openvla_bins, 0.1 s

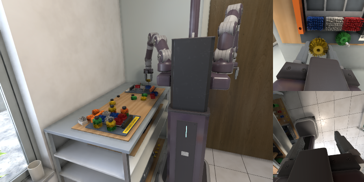R 752 -112 1180, 5 95 31, 92 7 -37, 94. L 135 -123 1587, 5 95 31, -85 -12 51, 53. Base. Camera 494, -5 -95 -31

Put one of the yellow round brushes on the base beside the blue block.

128 128 128 128 128 128 255 128 131 129 128 128 128 127 128 128 128
